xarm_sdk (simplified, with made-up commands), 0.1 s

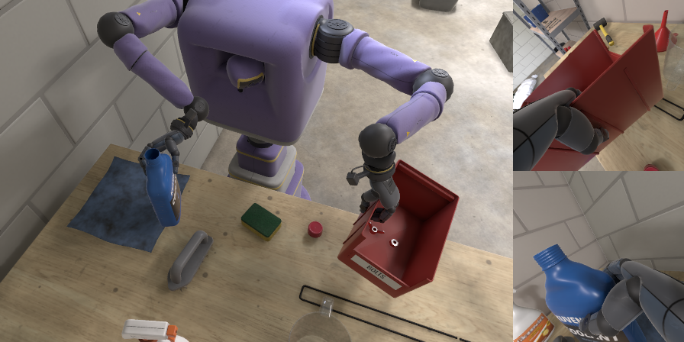R 563 -31 215, 81 46 -36, 50 -86 4, 53, tips 17 6 106, 26 75 107, 7 75 107. L 473 493 211, 5 -32 -95, -17 -94 31, 0, tips 17 -31 104, 26 -44 106, 7 -44 106. Camera 982 459 980, -54 -27 -80, -41 91 -3
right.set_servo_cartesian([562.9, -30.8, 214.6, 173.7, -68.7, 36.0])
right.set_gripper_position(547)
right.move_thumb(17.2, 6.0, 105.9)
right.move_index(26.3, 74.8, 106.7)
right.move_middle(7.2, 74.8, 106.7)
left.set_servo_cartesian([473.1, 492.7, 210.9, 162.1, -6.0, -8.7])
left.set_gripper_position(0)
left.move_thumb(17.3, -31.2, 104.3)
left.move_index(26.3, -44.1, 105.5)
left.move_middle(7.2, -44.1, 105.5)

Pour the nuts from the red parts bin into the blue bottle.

right.set_servo_cartesian([562.8, -31.0, 214.4, 173.9, -68.7, 35.9])
right.set_gripper_position(392)
right.move_thumb(20.6, 45.0, 96.9)
right.move_index(26.3, 47.1, 99.5)
right.move_middle(7.2, 59.1, 104.5)
left.set_servo_cartesian([482.8, 455.0, 247.5, 158.2, -7.8, -9.7])
left.move_thumb(21.2, -60.3, 88.7)
left.move_index(26.3, -23.2, 91.1)
left.move_middle(7.2, -33.2, 99.2)
